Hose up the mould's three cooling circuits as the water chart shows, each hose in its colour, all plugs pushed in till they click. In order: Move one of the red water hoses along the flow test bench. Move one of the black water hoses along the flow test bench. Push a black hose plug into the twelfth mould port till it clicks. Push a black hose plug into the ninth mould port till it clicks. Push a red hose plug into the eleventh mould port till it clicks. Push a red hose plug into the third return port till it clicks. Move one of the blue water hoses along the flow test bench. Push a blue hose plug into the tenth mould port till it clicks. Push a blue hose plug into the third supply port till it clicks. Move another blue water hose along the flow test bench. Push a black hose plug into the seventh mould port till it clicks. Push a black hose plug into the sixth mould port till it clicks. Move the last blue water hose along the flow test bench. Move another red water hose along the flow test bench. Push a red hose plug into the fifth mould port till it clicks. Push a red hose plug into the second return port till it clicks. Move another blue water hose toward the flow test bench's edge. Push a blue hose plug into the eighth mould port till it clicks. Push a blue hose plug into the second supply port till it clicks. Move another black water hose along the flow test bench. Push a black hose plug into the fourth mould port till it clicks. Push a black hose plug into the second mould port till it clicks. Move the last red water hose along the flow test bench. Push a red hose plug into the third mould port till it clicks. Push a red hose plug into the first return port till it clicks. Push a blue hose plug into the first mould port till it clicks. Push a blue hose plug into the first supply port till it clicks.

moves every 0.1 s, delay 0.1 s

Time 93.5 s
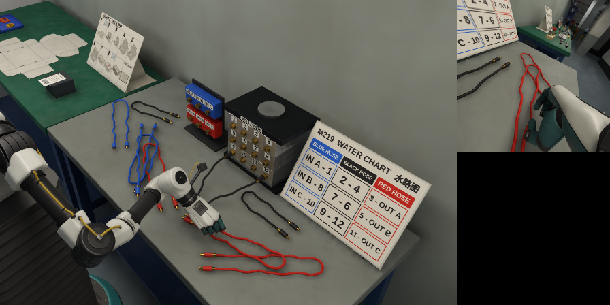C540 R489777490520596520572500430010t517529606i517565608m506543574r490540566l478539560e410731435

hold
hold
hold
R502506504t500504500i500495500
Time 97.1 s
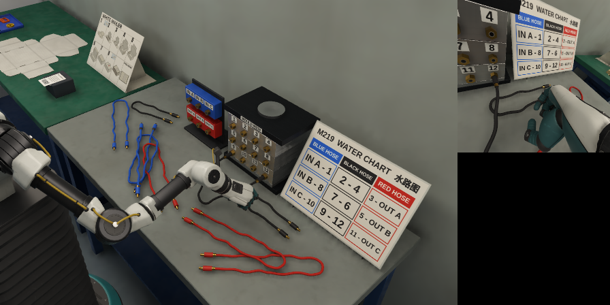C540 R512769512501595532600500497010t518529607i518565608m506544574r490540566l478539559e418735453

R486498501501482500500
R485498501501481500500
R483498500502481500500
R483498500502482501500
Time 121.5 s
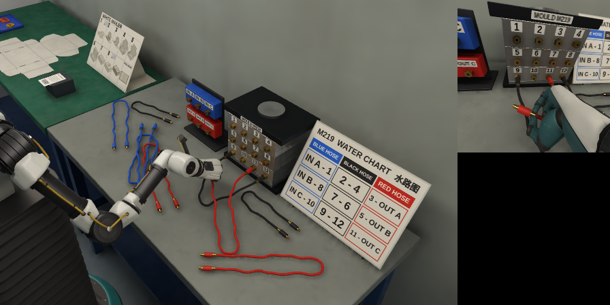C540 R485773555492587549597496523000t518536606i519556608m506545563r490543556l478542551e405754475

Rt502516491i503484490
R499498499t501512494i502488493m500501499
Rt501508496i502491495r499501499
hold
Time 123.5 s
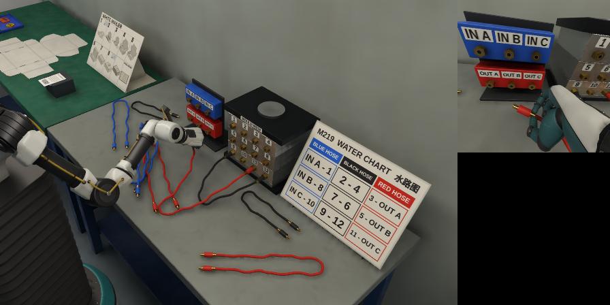C540 R464772596486587547593496535000t516535606i519556608m506546563r490543555l478542551e396754506

hold
R498498501500505500500
R498498501500510500500
R498499501500515500500
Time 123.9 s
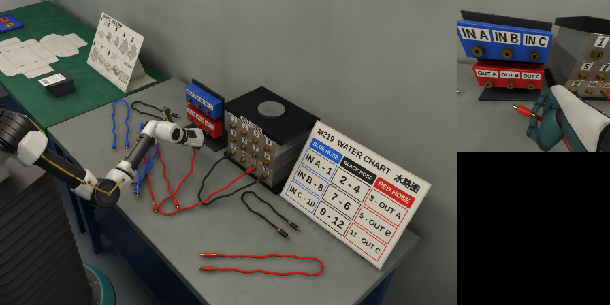C540 R465773596488587548595496531000t516535606i519556608m506546563r490543555l478542551e394755507

R499499501500517500500t502510495i501490494
R498499501500518501500
R498499501500519501500i502490494
R498499500500519500500
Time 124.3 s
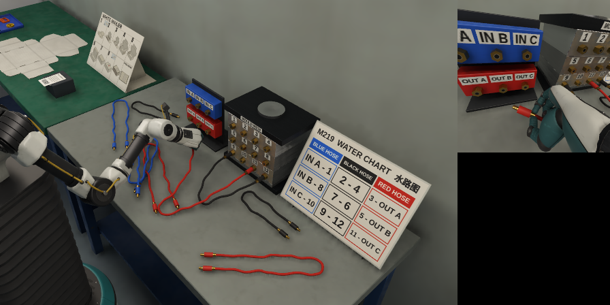C540 R465773596499587550600497507000t516536606i518555608m506546563r490543555l478542551e388758514

R498499500501519500500
R498499501501519500500i502491495
R498499501500520501500i502490494
R498499502500520501500
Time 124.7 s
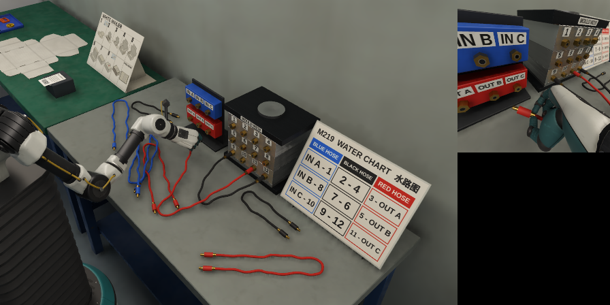C540 R465773597513586549598498479000t516536606i519555608m506546563r490543555l478542551e383759523

R499499502500519500500i502491495
R499499502500519500500
R500499502501519500500
R500500503501519500500
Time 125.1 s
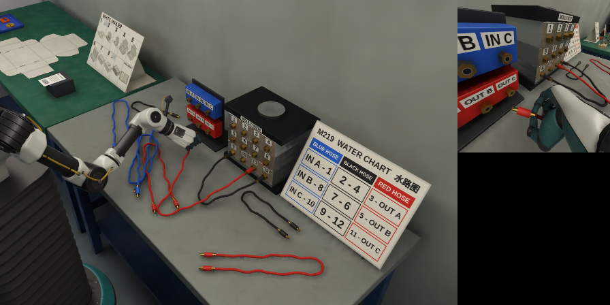C540 R466774597525586544588499452000t516536606i520556609m506546563r490543555l478542551e379757532

R501501504500518500500
R501500504500516500500
R501500503500515500500
R502500503501511500500
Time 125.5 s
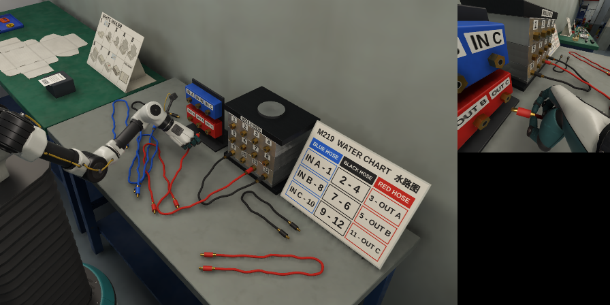C540 R467775599535586537573499432000t516536606i520556609m506546563r490543555l478542551e379752541

R502500503501507500500
R501500502500504500500
hold
R499498500500501500500
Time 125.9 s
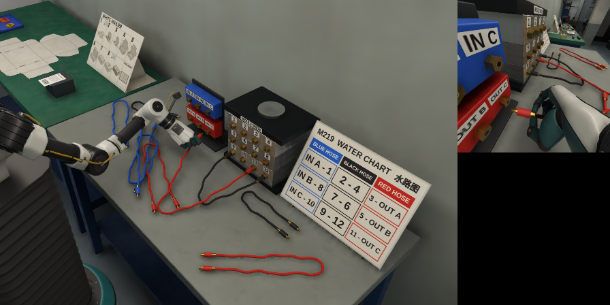C540 R468776600539586534566500425000t516536606i520556609m506546563r490543555l478542551e380750544

R499498500
hold
hold
hold
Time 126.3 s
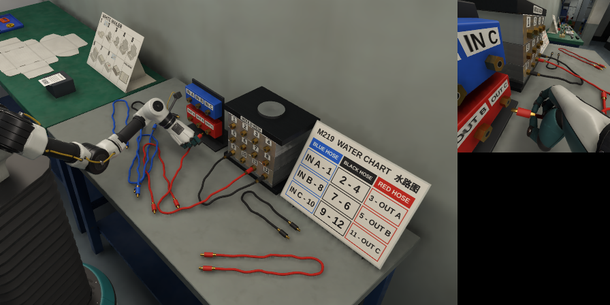C540 R469776600539586534566500425000t516536606i520556609m506546563r490543555l478542551e380750544

hold
R501498499500503500500
R503497499500505500500
R503496499500506500500
R502497500500507500500
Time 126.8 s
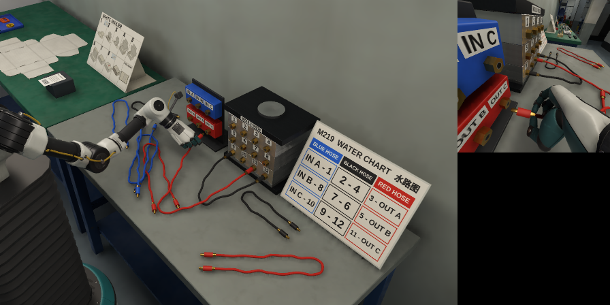C540 R470775600540586532562500422000t516536606i520556609m506546563r490543555l478542551e381748546

R502497501500505500500
R502497502500503500500
hold
hold
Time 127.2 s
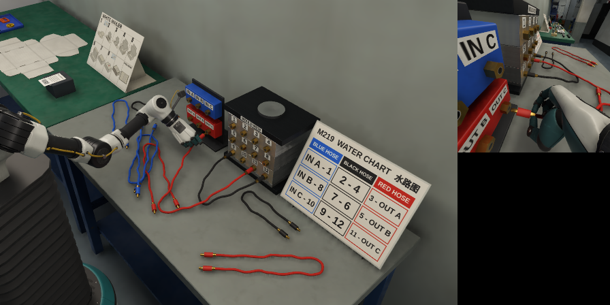C540 R471775600542586529557500418000t516536606i520556609m506546563r490543555l478542551e382745549

hold
hold
hold
R500497500
hold
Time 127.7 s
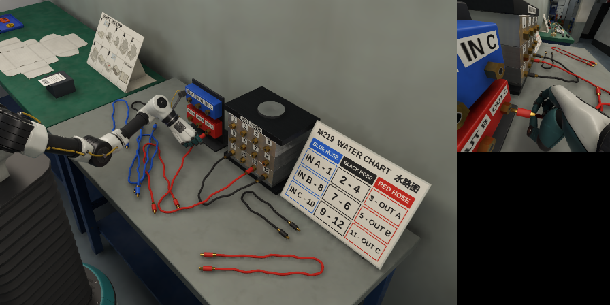C540 R471775600542586529557500418000t516536606i520556609m506546563r490543555l478542551e382745549

R501497501
R501497502
R502497503
R502496503
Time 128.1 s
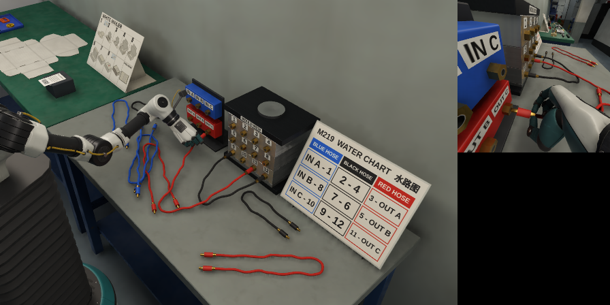C540 R472775601542586529557500418000t516536606i520556609m506546563r490543555l478542551e383744550

R501494503
R500492503t503511494i501489493
R499491504t504513493i502487492
R498491504t504514492i501486491
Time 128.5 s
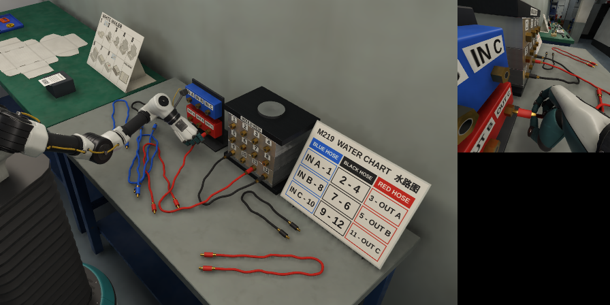C540 R473774601542586529557500418000t515536606i521555608m506546563r490543555l478542551e383743550

R499492504t504516491i502484490
Rt505518490i504483489
Rt505519489i503482488
Ri504482488
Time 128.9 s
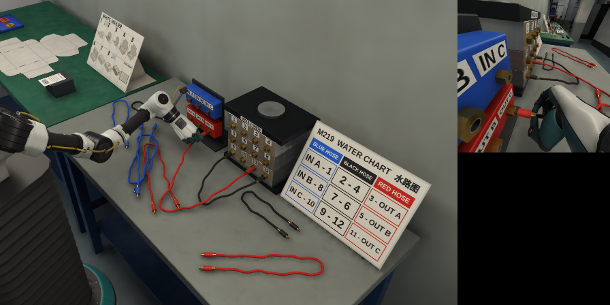C540 R472772602542586529557500418000t514536606i519555608m506546563r490543555l478542551e383742551

hold
hold
R499496502
R499495504
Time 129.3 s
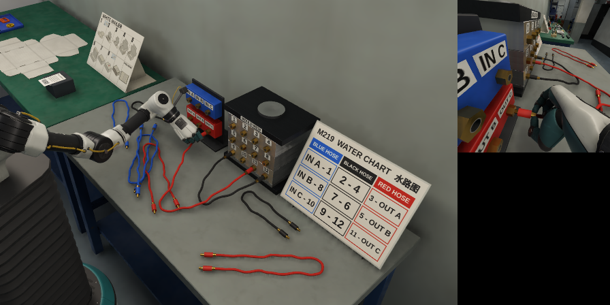C540 R472772602542586529557500418000t514537606i519556608m506546563r490543555l478542551e383742551

R500495506
R502495509
R503496510
R505495512
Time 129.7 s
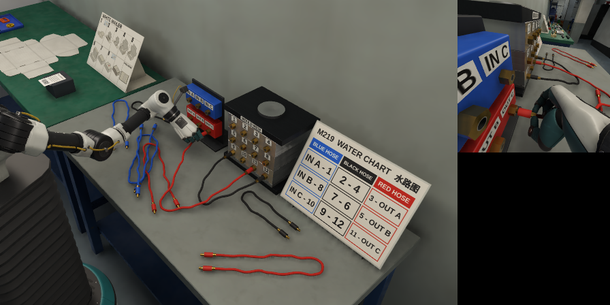C540 R473772603542586528556500417000t515537606i519556608m506546563r490543555l478542551e384740553

R506495513
R505496512
R505495513
R505496512
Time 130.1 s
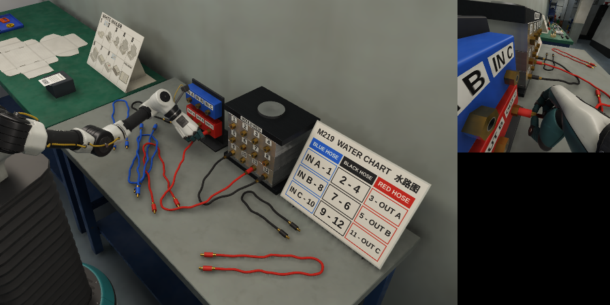C540 R473772604542586528556500417000t514538606i518557608m506546563r490543555l478542551e385737555

R504496507
R502496503
R501497502
hold
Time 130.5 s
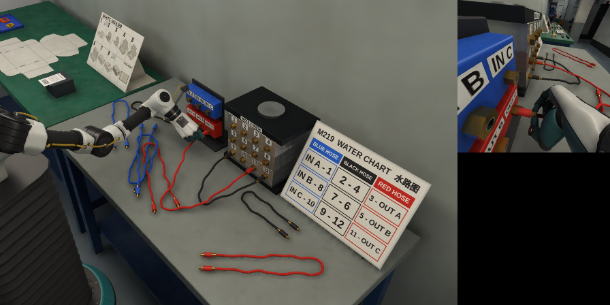C540 R473772604542586529556500417000t515538606i518557608m506546563r490543555l478542551e384739553

hold
R500497502t505517489i504481488
R499497501t505511493i503487492m500499503r500499502l500499501
R498497500t503499498i500500497m500499506r500498506l501498505
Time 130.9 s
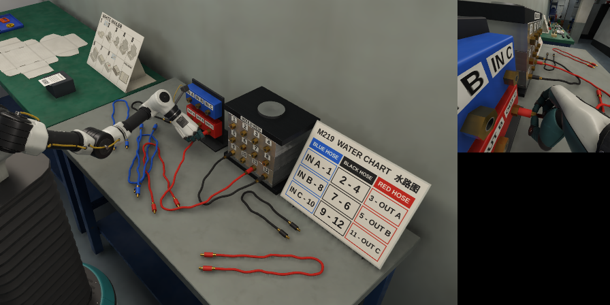C540 R473772604542586529557500418000t515538606i518557608m506546563r490543555l478542551e384740553

R498496499t503492500i499510499m500497508r500499506l501499506
R495488496500498500500t502490502i499511500m500499507r500498508l501498507
R493481492500495500500t501489503i498510501m500500505r500499505
R494482490499490501500t500494501i499503501m500501503r500499503
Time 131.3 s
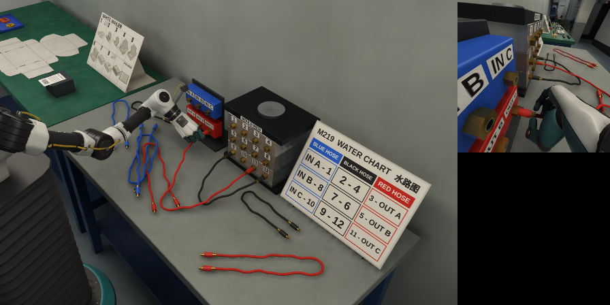C540 R473769604541586530559500419011t517529607i517566607m506543572r490540564l479539558e383742551

R496487490499485502500t500499499r500500501
R497492491499482502500i500499500
R497494491498481501500
R498495491498482501500
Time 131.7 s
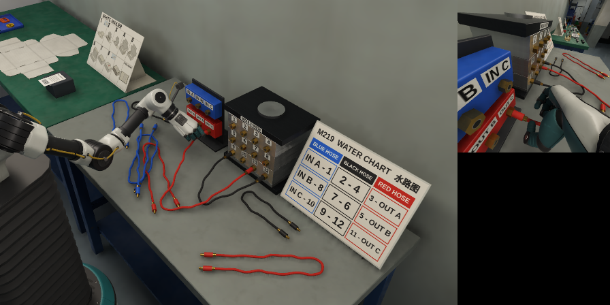C540 R471765600532587537575501434015t517526606i517568608m506544574r490540566l479539559e384749542

R498496491498482501500
R498497491498481501500
R498498491498481501500
R498499491498482501500
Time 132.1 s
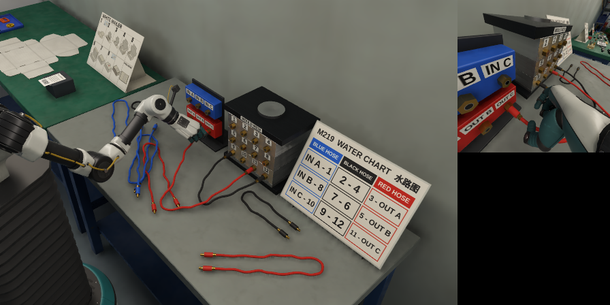C540 R470764596520589541590500456015t517526606i517568608m506544574r490540566l479539559e387753532

R499499492498482501500
R499499493498481500500
R499500493498481500500
R498500492498481500500
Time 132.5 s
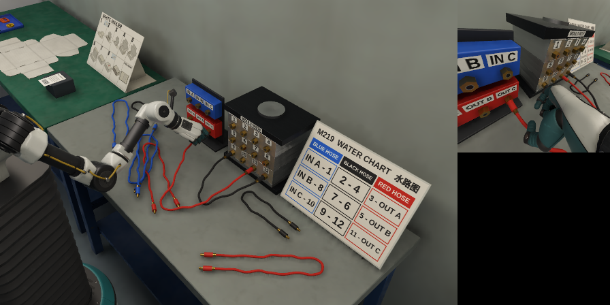C540 R470765593508590542598500482015t517526606i517568608m506544574r490540566l479539559e391754522

R499500492498482500500
R499501492498482500500
R499501492498482500500
R499501492498481500500
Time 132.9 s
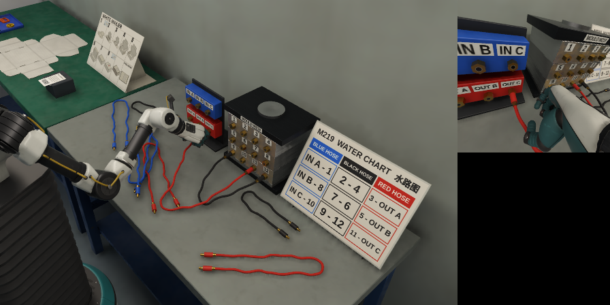C540 R469766590496592539600500508015t517526606i517568608m506544574r490540566l479539559e396753511

R499500493498481499500
R498501492498482499500
R498501492498482499500
R499501492498481499500
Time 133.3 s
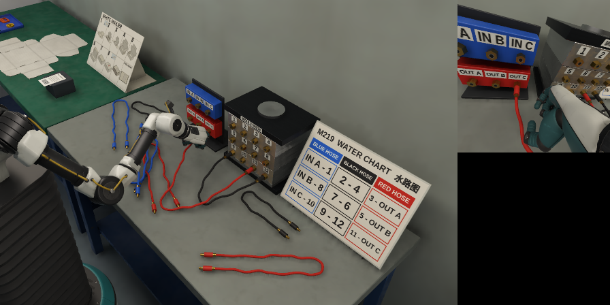C540 R469768587487593534594500535015t517526606i517568608m506544574r490540566l479539559e402749502

R499500493499481499500
R499500492499482499500
R498501491498482499500
R498501492498482499500
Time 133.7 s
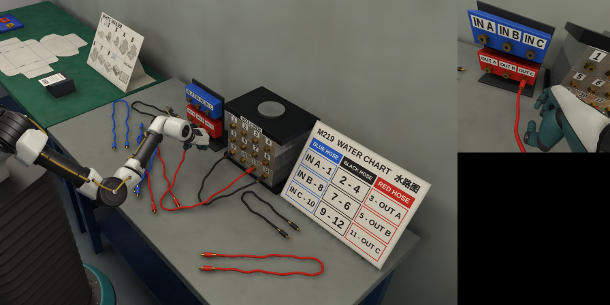C540 R468769583480594527581500559015t517526606i517568608m506544574r490540566l479539559e406744496

R498501492499482499500
R498501492499482498500
R498501491499481498500
R498502490499481498500
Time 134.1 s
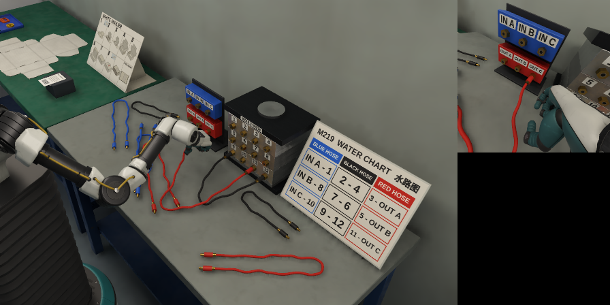C540 R468770580476595519562500579015t517526606i517568608m506544574r490540566l479539559e410740494

R498502490499482498500
R497503489499482498500
R497503488499481498500
R497503488499481498500
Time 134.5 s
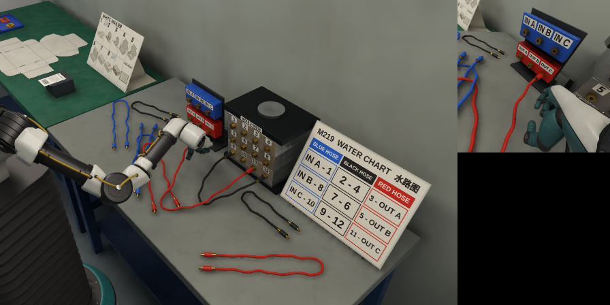C540 R467772575475596511539500592015t517526606i517568608m506544574r490540566l479539559e412736494

R496503487499483498500
R496504484499486498500
R496505482500489498500
R497503487
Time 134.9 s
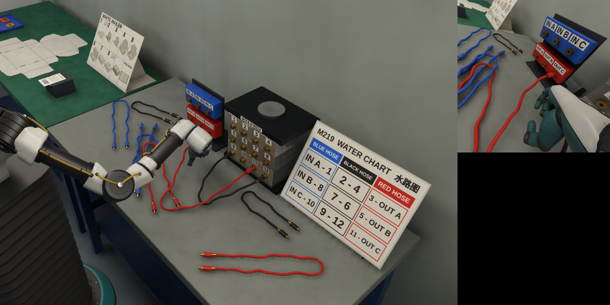C540 R466775569476597504516500599015t517526606i517568608m506544574r490540566l479539559e414734492

R498500494500498500500
hold
hold
B500501500
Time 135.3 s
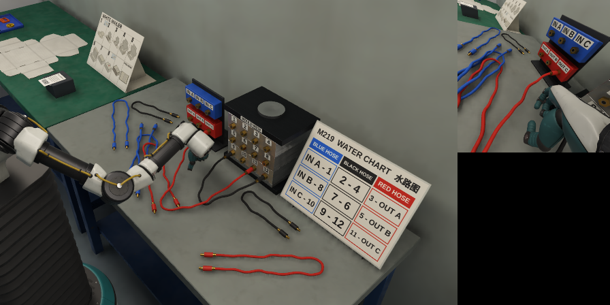C540 R466775566476597503513500599015t517526606i517568608m506544574r490540566l479539559e414734491

B499507496
B497517489
B496529481
B495541474
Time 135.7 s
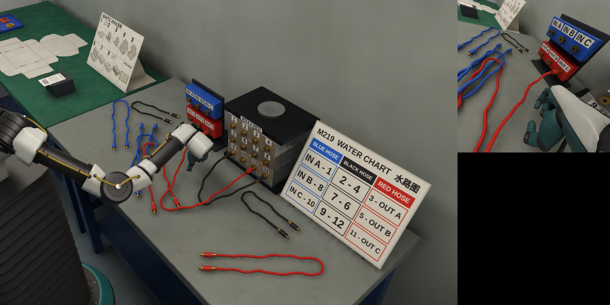C540 R463776564475597504515500599015t517526606i517568608m506544574r490540566l479539559e407734490

B493551468
B492558464
B492562462
B493563461
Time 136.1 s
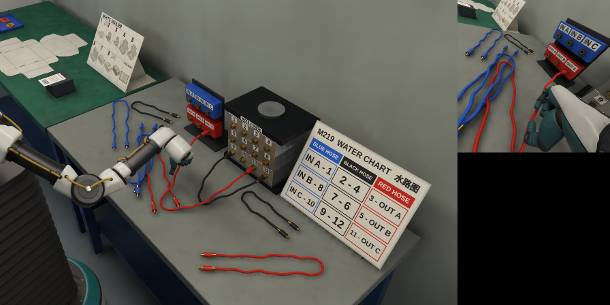C540 R445775558476597506524500597015t517526606i517568608m506544574r490540566l479539559e381734489

B493561461
B493558463
B493550468
B494542474
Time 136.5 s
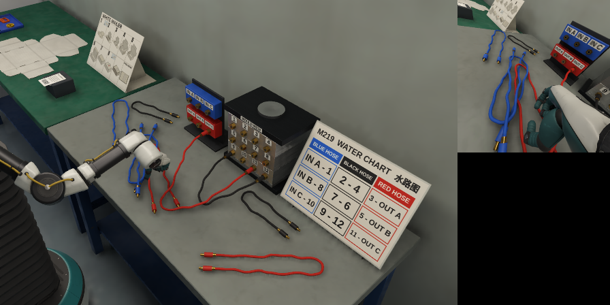C540 R425775552477597509535500594015t517526606i517568608m506544574r490540566l479539559e356734490

B496530481
B497517489
hold
hold
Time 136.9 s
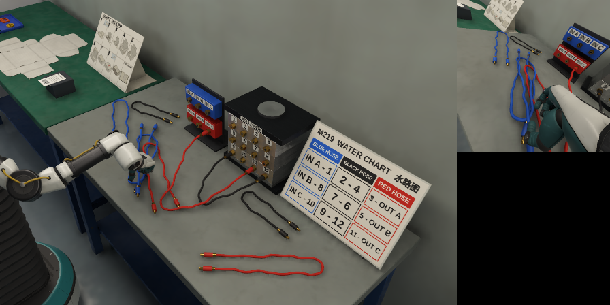C540 R416775550478597510539500592015t517526606i517568608m506544574r490540566l479539559e346734492

hold
hold
hold
hold
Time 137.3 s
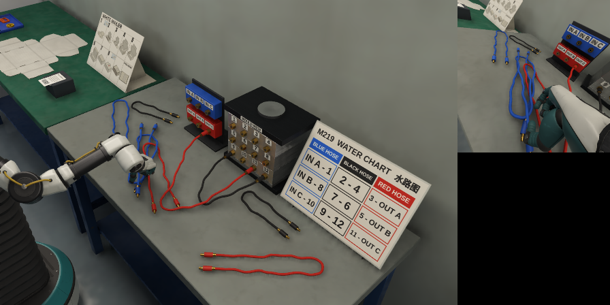C540 R417776549477597510539500592015t517526606i517568608m506544574r490540566l479539559e346734491

hold
hold
hold
hold
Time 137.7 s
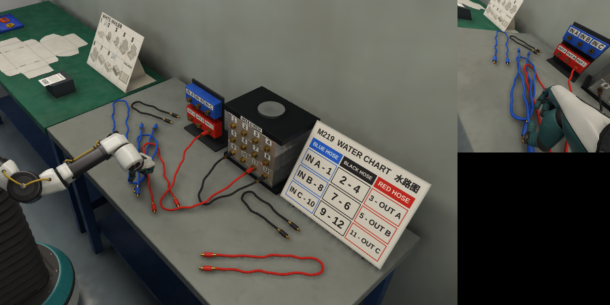C540 R417776550478597510539500592015t517526606i517568608m506544574r490540566l479539559e346734491

R493507503t500503500i500497499
R488516506t500503499
R486522507t500502500i500497500
R489522506t500503499i500496499m500500499r500500499
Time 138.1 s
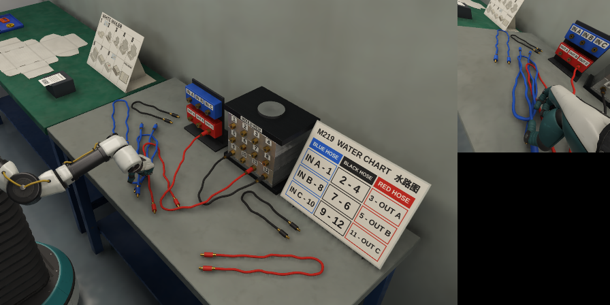C540 R414780551478597510539500592011t517529606i517566607m506544574r490540566l479539559e344737491

R492521504t500500501i500499500m500500501r500500501
R496517502t500502500i500496499m500500499r500500499
R498513501t500499501i500501501m500500501r500500501
R499510499499501500500
